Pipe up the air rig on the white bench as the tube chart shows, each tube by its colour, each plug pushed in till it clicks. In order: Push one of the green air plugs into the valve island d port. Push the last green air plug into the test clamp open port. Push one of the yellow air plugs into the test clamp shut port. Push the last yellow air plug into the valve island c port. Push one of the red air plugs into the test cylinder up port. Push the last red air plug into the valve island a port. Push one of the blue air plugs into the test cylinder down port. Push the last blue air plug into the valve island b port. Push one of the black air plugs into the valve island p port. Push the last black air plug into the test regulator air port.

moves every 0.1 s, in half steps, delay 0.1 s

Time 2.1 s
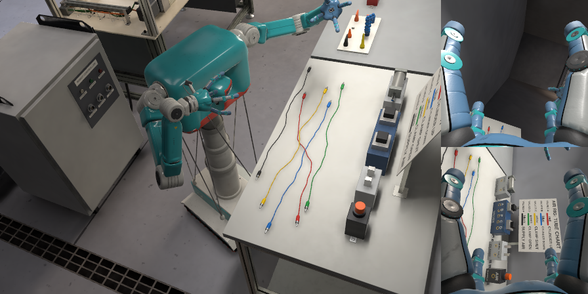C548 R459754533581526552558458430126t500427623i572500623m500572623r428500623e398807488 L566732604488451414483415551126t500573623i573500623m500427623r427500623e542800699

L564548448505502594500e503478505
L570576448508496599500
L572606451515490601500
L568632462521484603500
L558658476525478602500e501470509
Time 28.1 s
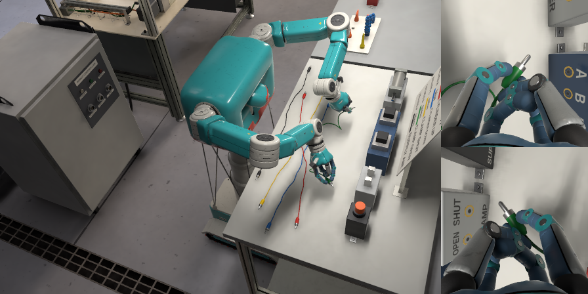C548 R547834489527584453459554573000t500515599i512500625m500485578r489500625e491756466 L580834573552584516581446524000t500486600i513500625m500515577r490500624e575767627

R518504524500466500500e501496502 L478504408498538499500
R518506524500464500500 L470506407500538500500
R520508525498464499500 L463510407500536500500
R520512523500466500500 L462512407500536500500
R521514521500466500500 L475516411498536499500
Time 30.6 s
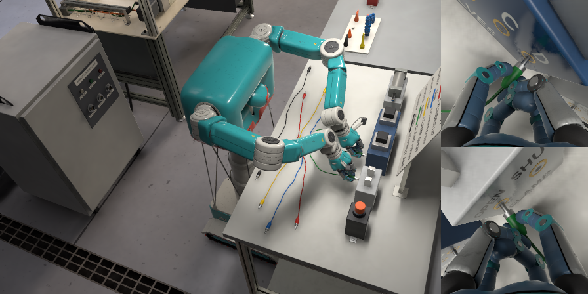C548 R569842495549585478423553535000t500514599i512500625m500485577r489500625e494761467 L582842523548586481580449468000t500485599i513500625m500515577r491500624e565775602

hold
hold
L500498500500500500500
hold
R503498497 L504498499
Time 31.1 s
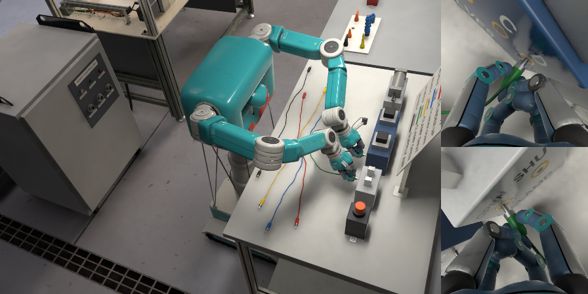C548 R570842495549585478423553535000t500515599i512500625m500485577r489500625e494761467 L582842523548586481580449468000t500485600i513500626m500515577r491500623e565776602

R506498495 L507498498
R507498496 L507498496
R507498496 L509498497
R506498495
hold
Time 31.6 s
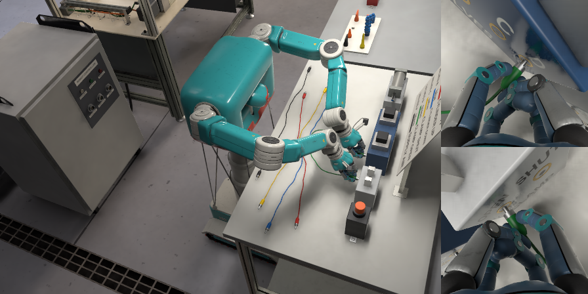C548 R571842494549585478423553535000t500514599i512500625m500485577r489500625e494762468 L584842522548586481580449468000t500485599i513500626m500515577r491500623e565776601

hold
hold
hold
Li509500501r492500500
Li508500500
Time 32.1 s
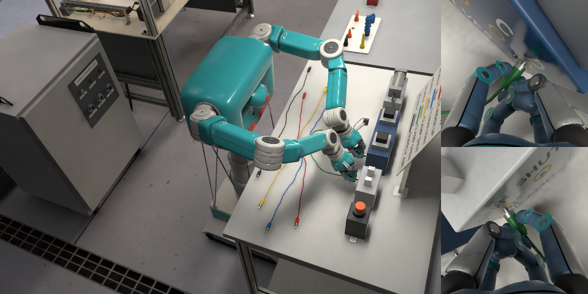C548 R571842494549585478423553535000t500515599i512500625m500485577r489500625e494762468 L584842522548586481580449468000t500485600i513500626m500515577r491500623e565776601

Li508500500r492500500
R502496499 L500496500i505500499r491500500
Li501500499r494500500
Li499500498r497500500
hold
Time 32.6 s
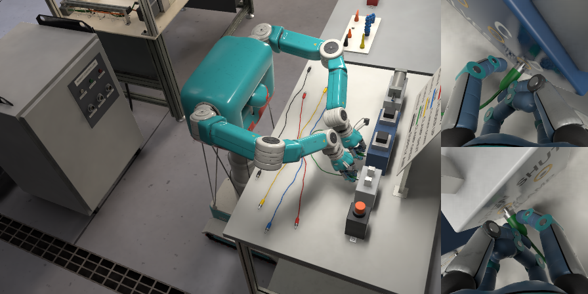C548 R571842494549585478423553535000t500514599i512500625m500485577r489500625e494762468 L584842522548586481580449468000t500485599i521500625m500515577r480500623e565776601

hold
hold
Ri508500501r492500500
Ri508500500
Ri508500500r492500500
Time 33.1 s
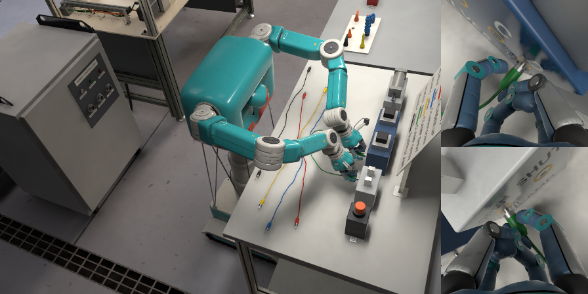C548 R571842494549585478423553535000t500515599i514500625m500485577r487500625e494762468 L584842522548586481580449468000t500485600i519500623m500515577r480500623e565776601

Ri506500499r492500500
Ri502500499r496500499
Rr499500499
Ri500500499r500500499
hold
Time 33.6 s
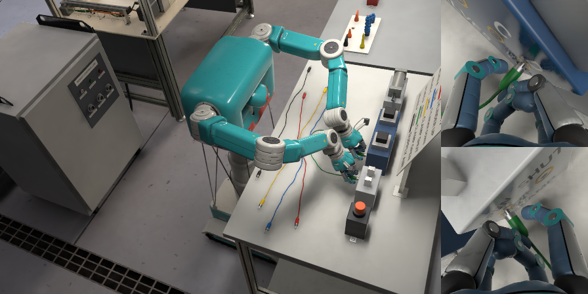C548 R571842494549585478423553535000t500514599i520500624m500485577r480500624e494762468 L584842522548586481580449468000t500485599i519500623m500515577r480500623e565776601

hold
R486498506 L488498507499504498500
R474500511 L475500513499506498500e506490508
R471500512499500498500 L469502518499506496500
R474500511 L474500515497506495500
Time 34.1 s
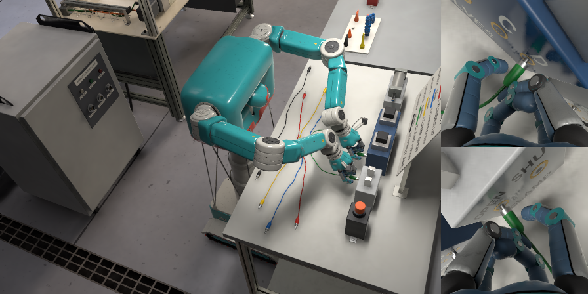C548 R568842495549584478423554535000t500515599i520500623m500485577r480500623e493761467 L581843524549585479578447466000t500486600i519500623m500515577r480500623e566774603

R483500507 L484498510
R493498504 L494498505500502500500
hold
hold
Li492500500r508500500
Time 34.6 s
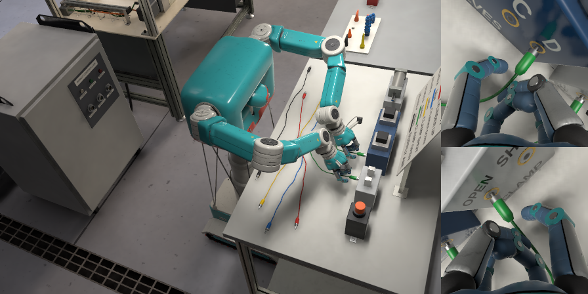C548 R565842496550584478424554535000t500514599i520500623m500485577r480500623e492761466 L579843525549584477576446465000t500485599i519500623m500515577r480500623e567774604

hold
Li491500499r508500500
Li489500497r510500498
Lr510500498
hold
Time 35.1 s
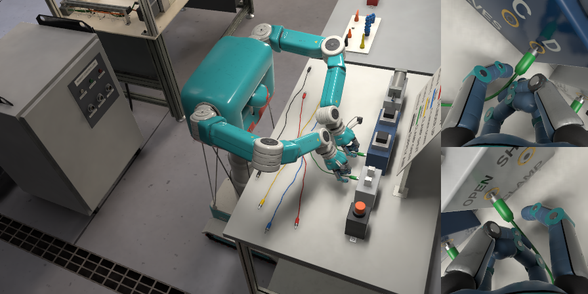C548 R565842496550584478424554535000t500515599i520500623m500485577r480500623e492761466 L579843525549584477576446465000t500485600i508500622m500515576r490500623e567774604

hold
Li497500499
hold
hold
Ri491500500r508500500
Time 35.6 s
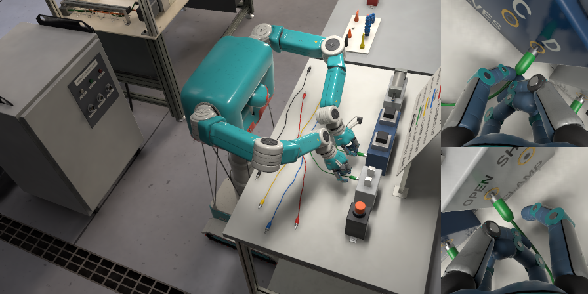C548 R565842496550584478424554535000t500514599i520500623m500485577r480500623e492761466 L578843525549584477576446465000t500485599i507500622m500515577r493500623e567774604

hold
Ri491500500r509500500
Ri489500497r511500498
Ri491500497r510500497 Lt500491486
hold
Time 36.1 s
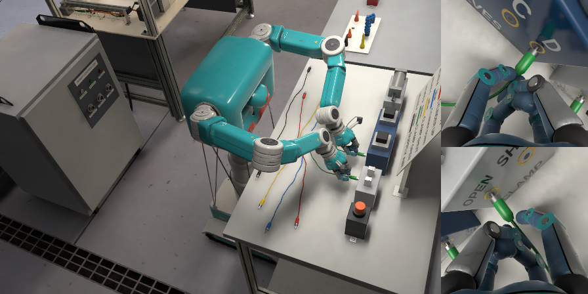C548 R565842496550584478424554535000t500515599i508500623m500485577r491500623e492761466 L578843525549584477576446465000t500485598i507500622m500515577r493500623e567774604

Rr504500498
hold
Lt500492487
hold
Rt500509486
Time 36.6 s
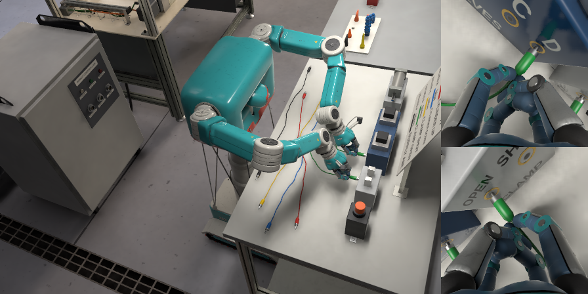C548 R565842496550584478424554535000t500515598i507500622m500485577r493500623e492761466 L579843525549584477576446465000t500485598i507500622m500515577r493500623e567774604

hold
hold
R502496499t500509487 L502498499
R509496497 L507498496
R514498494 L514496494i496500498r505500497
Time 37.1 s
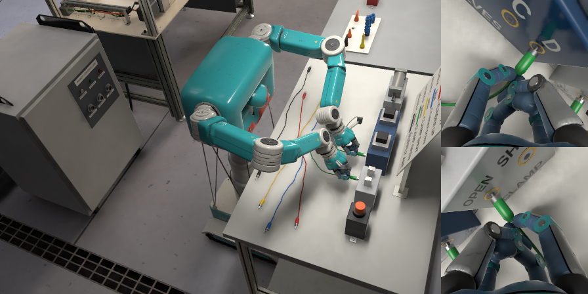C548 R566842496549584478423554535000t500515599i507500622m500485577r493500622e493761466 L579843525549584478576446465000t500485597i507500622m500515577r493500623e567774604

R520498489i495500498r505500498 L521496492t500492486i494500497r507500495
R525496487i492500496r508500497 L526498489t500492487i491500496r510500494
R527496485i490500495r510500495 L531498488i489500494r513500492
R530496484i487500493r512500494 L531498488i487500493r515500491
R530496484i486500492r514500492 L533498487i486500492
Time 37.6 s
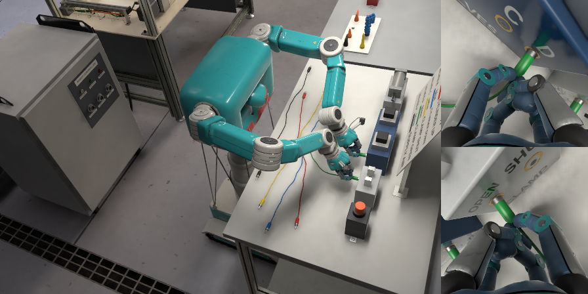C548 R568843495549585478423553535000t500515598i507500622m500485577r494500622e494762467 L580843524548585478577447464000t500485598i506500622m500515577r493500622e566775603

Rt500508486i485500492r515500491 Lt500491487
hold
R526498485e505496506 L528498490
R521496487 L523498492
R513496491 L516498496
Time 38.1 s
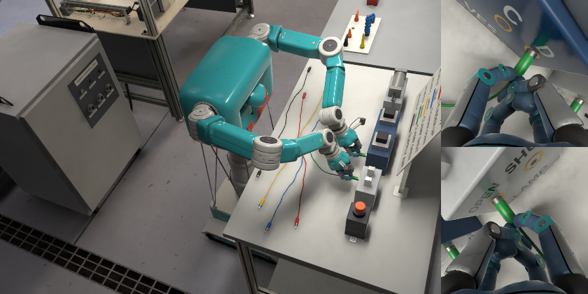C548 R568842495548585478423553535000t500515598i507500623m500485577r494500622e494761468 L580843524548585478577447464000t500485599i507500622m500515577r493500622e566775603

R506496495 L508498500
R501498498 L504498501
R498498499t500509487i496500498r503500498 L499498502t500492486i495500498r505500498
Ri494500496r505500497 L499498502t500492487i494500497r508500497
Rt500509487i492500495r507500496 Li492500496r511500495
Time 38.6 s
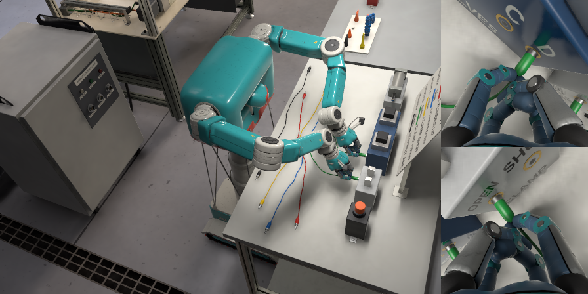C548 R567842496550584478424554535000t500515598i506500623m500485577r494500622e493761467 L580843524549584477576446465000t500485598i506500622m500515577r493500622e567775604

Ri491500493r509500494 Li490500494r513500493
R498496499i489500492r512500493 Li488500493r515500491
Ri487500491r513500491 Li486500492r516500490
Ri485500490r515500491
Ri485500491
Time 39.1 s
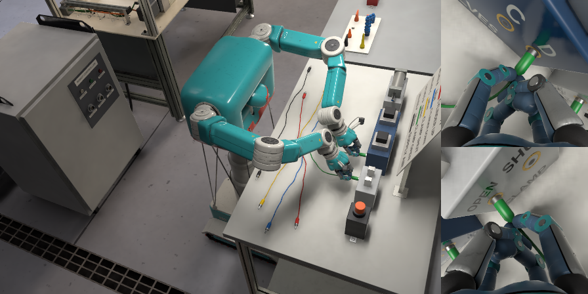C548 R567842495550584478424554535000t500515598i506500622m500485577r494500622e493761467 L580843524549584477576446465000t500485598i506500622m500515577r494500623e566775604

Ri486500492 Li508500500r492500500
Lt500492486
Ri486500492 Li508500500r492500500
Lt500492487i508500500r492500500
Rr515500490 Li509500500r491500500
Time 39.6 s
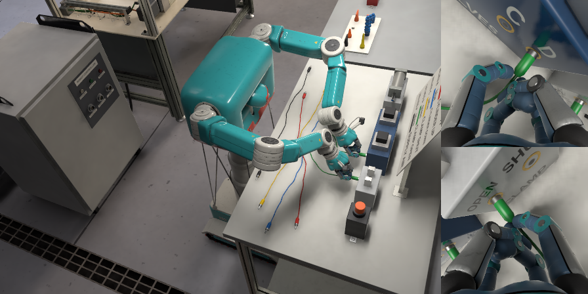C548 R567842495550584478424554535000t500515598i506500622m500485577r494500622e493761467 L581843524549584478576446465000t500485598i513500622m500515577r488500622e567775604

R500498500 Li510500501r490500501
hold
hold
hold
hold
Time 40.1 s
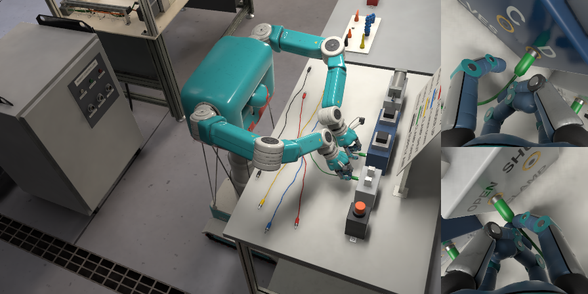C548 R567842495550584478424554535000t500515598i506500622m500485577r494500622e493761467 L580843524549584477576446465000t500485598i523500623m500515576r477500623e566775604

Ri508500500r492500500
Lt500491486
Ri508500500r492500500
Ri508500499r492500499
Ri510500501r490500501
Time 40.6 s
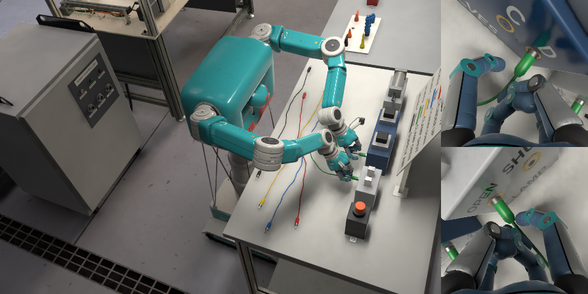C548 R567843495550584478424554535000t500515598i513500622m500485577r487500622e493761467 L580843524549584477576446465000t500485598i523500623m500515576r477500623e566775604

Ri510500501r490500501
Rr493500502
Ri504500501
hold
hold
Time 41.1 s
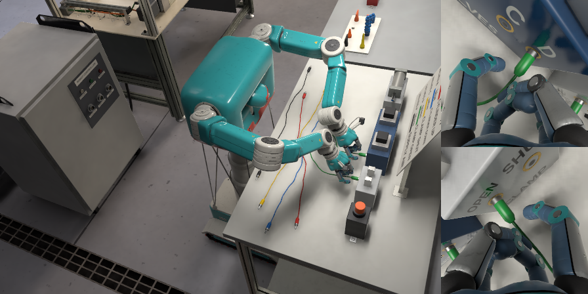C548 R567843495550584478424554535000t500515598i523500623m500485577r478500623e493761467 L580843524549584477576446465000t500485599i523500623m500515576r477500623e567775604

R498492501 L498492501
R498480501e495498494 L498480501e501496504
R499464502e493492489 L498464501e500490506
R498452501t500508486e493482489 L500452500e500480506
R498444499e492472491 L498444499e500472506
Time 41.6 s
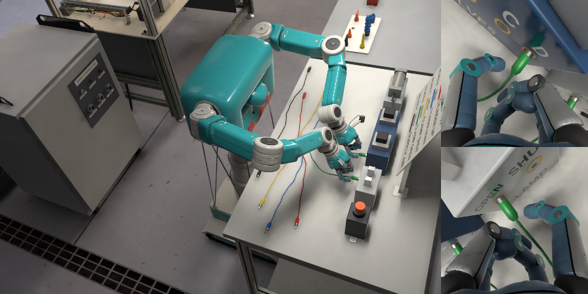C548 R567837495550584478424554535000t500515599i523500623m500485576r477500623e492758465 L580838524549584477576446465000t500485598i523500623m500515576r477500623e567772605

R500448500e494472494 L498448501e499470504
R499454502e495472496 L498452501e499468504
R498458501e497474497 L499458502e499470502
R498462501e497476497 L498462501e499474502
R498468499e497480497 L498468499e498478501
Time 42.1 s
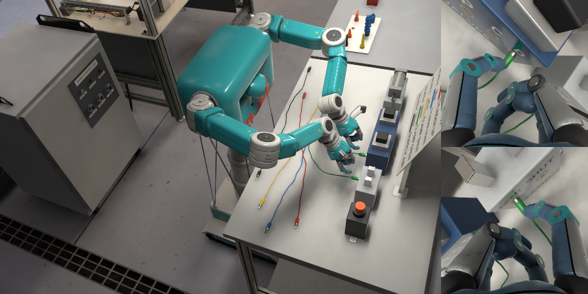C548 R567825495550584478424554535000t500515598i523500623m500485576r477500623e490751464 L580825524549584478576446465000t500485599i523500623m500515576r477500623e567764606

R499462502e497478497 L498462499e498476501
R499462502e497480497 L499462502e499474504
R498472501e497490497 L499474502e498484501
Re497504497 Le498502501
hold
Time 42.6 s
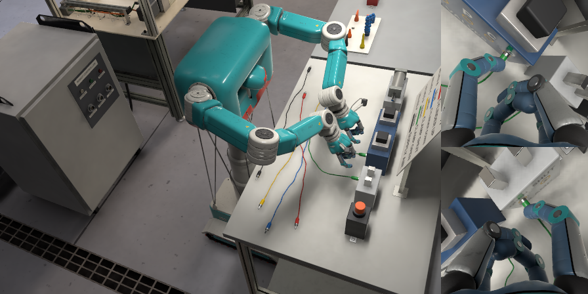C548 R567817495549584478424554535000t500515599i523500623m500485576r477500623e489747463 L580818524549584478576446465000t500485598i523500623m500515576r477500623e566759606

hold
hold
hold
R487498500498504499500 L491498514500496500500
R475504501498510499500 L487502528498490499500
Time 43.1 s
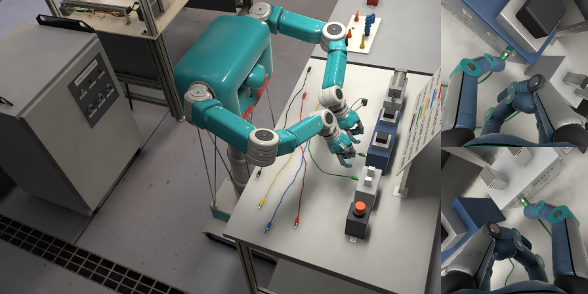C548 R567817495549584477424554535000t500515598i523500623m500485576r477500623e489748463 L580818524549584478576446465000t500485599i523500623m500515576r477500623e566760607

R457510504500520500500 L481508549498482499500
R443512503501528498500 L474512565500474500500
R435516501501532498500 L477514577500468500500
R432518498500536500500 L481518582500464500500
R434518499500538500500 L488518580500462500500
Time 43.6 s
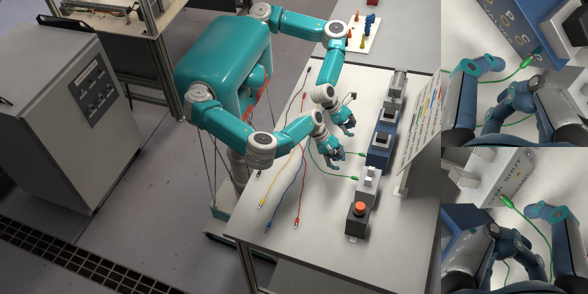C548 R553821495544584467434555551000t500515599i523500623m500484576r477500623e487751461 L575821541553584489582445483000t500485598i523500623m500515576r477500623e570763615

R436518497500538500500 L491518579500462500500
R436518497500538500500 L490518581500464500500
R434518499500538500500 L490518581500464500500
R434518499500536500500 L485518583500462500500e506518535
R432516498500536500500 L483516583502462501500e510490528
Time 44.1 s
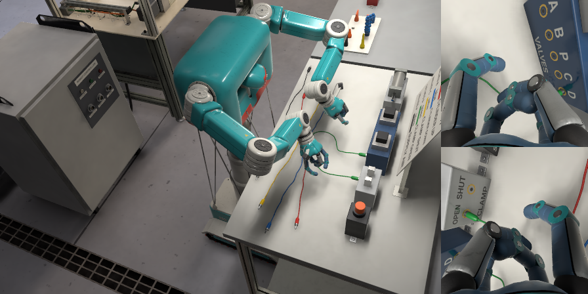C548 R535827494530583453456555571000t500515597i523500623m500485576r477500623e486758460 L572827563554584507583445513000t500485599i523500623m500515576r477500623e572769625

R432514498500538500500 L483514583502464501500e513468525
R430514497500538500500 L483512583500464500500e513460525
R431512500500538500500e494514498 L483512585500462500500e513458525
R432510498499538502500e500496500 L482510586499462502500e510472530
R432510498500538500500e504484501 L483508585499462502500e510478536
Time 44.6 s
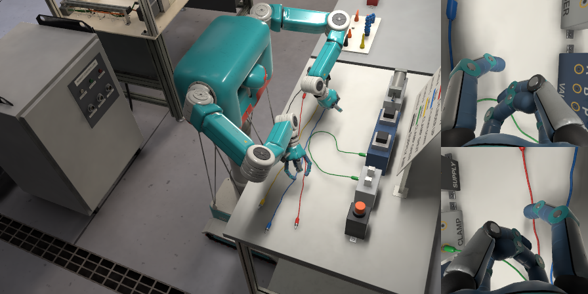C548 R516832493512583446484555582000t500515598i523500623m500484576r477500623e484762459 L568832586549584525573445540000t500485598i523500623m500515576r477500623e575760632

R432508498500538500500e504478499 L483508585500462500500e507488540
R432508498502538501500e502484501 L483506585500464500500
R432510496502538501500e497488497 L483510585502464501500
R432516498500536500500e495500496 L485516583502464501500
R434522497500536500500e487516494 L484522581500464500500
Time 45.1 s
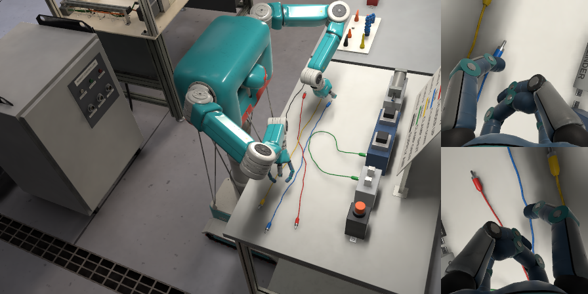C548 R498835492493584446513555583000t500515597i523500623m500485576r477500623e484759459 L563835609537584540556445562000t500485599i523500623m500515576r477500623e575760647

R442526497500532500500e479528487 L485526571499470502500
R453526498500526500500 L487526555500476500500
R465522500502518501500 L492522539500482500500
R477514499502512501500 L494514525500488500500
R490504499500506500500 L498504514
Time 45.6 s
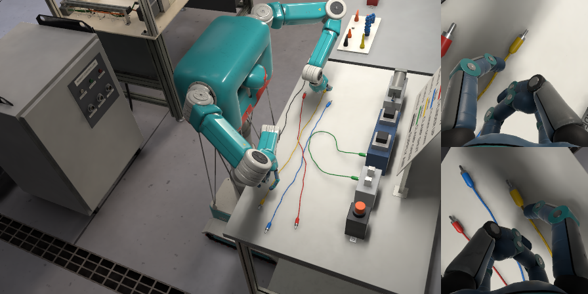C548 R484842492480584450532554577000t500515598i523500623m500484576r477500623e479765456 L560842625526584548540446574000t500485598i523500623m500515576r477500623e574764657

R496500501
hold
hold
R498504493500502500500 L502506507
R495514484500506500500 L507514517
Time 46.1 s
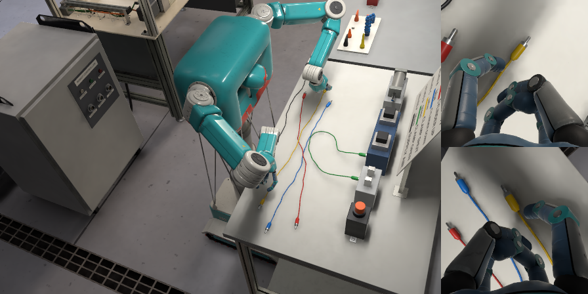C548 R484843492479584450533555577000t500515597i523500623m500485576r477500623e479766456 L559843626526584548539445574000t500485599i523500623m500515576r477500623e574765658

R491524474500510500500 L515524527500502500500
R490530470500510500500 L518530531
R492532472500508500500 L516534530500504500500
R492530479500506500500 L513532525
R493524488500504500500 L507526517
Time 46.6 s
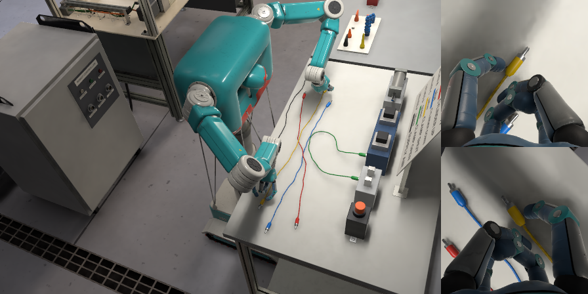C548 R482851485474584452539555574000t500515598i523500623m500484576r477500623e473769453 L564852633526584548541445573000t500485598i523500623m500515576r477500623e572767664

R495518494 L503520509
R498512499 L501512502
R500508500 L499508502
hold
Ri500500501r499500500 Li500500501
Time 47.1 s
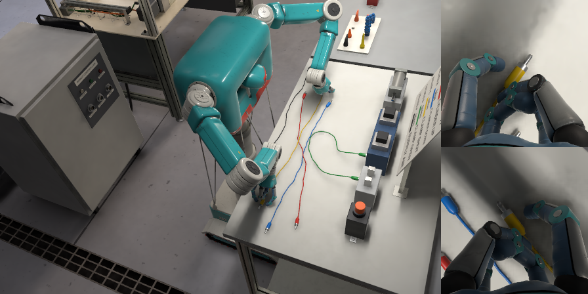C548 R481855483474583452540555573000t500515597i523500622m500485576r477500623e473771453 L564856635527584548540445573000t500485599i523500622m500515576r477500623e571769664

Ri501500502r498500501 Li500500502
R500502500 Li500500503
Ri500500503r498500502 Lr500500502
R501498498i501500503r498500502 L502500501
R501494498i502500503 L502496501498502499500
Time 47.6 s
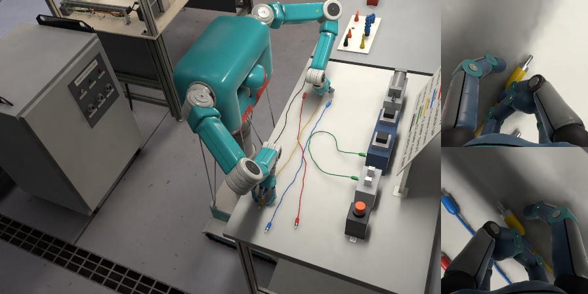C548 R481855483473584452540555573000t500515598i522500623m500484576r477500623e473770453 L564855635527584548541445573000t500485598i522500624m500515576r476500624e571769664

R501494498501498498500i502500499r501500499 L501496502
Ri503500498 Li502500498r500500498
Ri505500498 L499498502500500500500i505500498r500500498
Ri501500499 Li507500498
Ri499500500 L500496500i493500500r508500500
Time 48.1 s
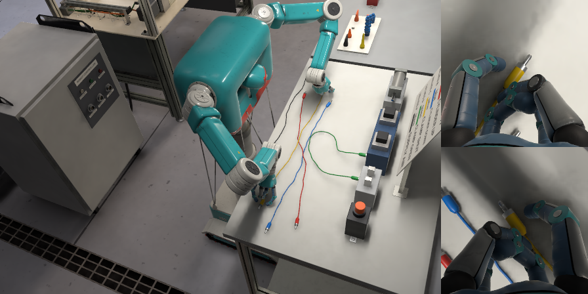C548 R481855483475584452540554574000t500515597i525500623m500485576r477500623e472770453 L565855635527584547541446573000t500485599i524500623m500515576r477500623e571768665

Li492500501r508500501
Lr508500501
Li492500501r508500500
Li492500501r509500500
Li492500500r508500499
